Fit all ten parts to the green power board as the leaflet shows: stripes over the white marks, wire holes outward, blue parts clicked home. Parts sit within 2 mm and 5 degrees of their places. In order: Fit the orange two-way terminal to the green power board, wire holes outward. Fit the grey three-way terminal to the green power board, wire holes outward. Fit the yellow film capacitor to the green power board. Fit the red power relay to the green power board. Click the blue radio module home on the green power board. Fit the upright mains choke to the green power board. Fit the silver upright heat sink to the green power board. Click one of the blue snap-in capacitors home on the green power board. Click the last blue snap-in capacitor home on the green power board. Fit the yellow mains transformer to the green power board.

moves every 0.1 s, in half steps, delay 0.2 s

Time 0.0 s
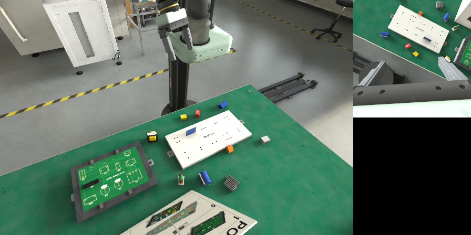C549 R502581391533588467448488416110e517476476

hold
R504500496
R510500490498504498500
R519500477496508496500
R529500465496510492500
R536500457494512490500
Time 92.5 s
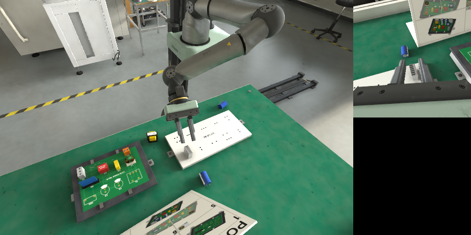C549 R508626329526551418405501470027e571560405

R500512502500486500500
R500504502
hold
hold
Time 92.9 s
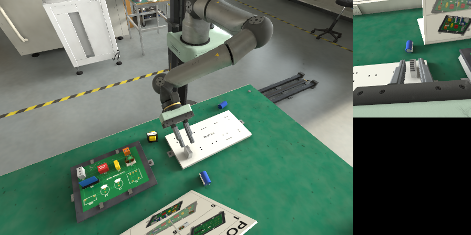C549 R508631329540550423411500454027e564566401

R500506498
R500514498
R500528498500502500500
R500536498
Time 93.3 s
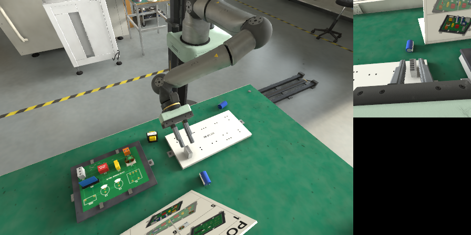C549 R508631329540550424412500453027e564567401

R500530498
R500520500
hold
R498504500
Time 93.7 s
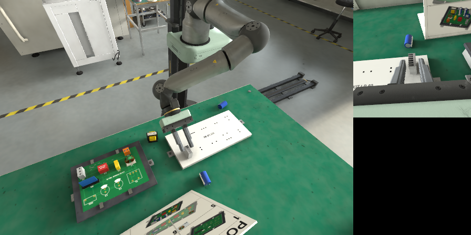C549 R508637329540550423411500454027e563570400

R498500500500500500473
R500500500
hold
hold
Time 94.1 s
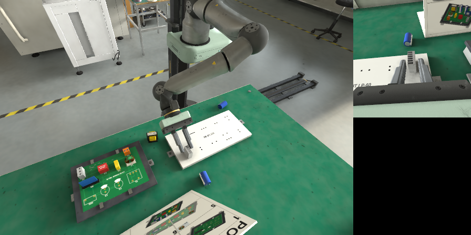C549 R508639329540550423411500454015e562571400

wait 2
R500494500
R500488500
R500478500
R498468500
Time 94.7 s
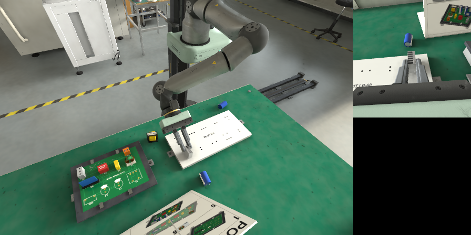C549 R508638329540550423411500454015e563571400

R494460498502504500500
R490458492508508504500
R479466485514514507500
R469478481520520509500
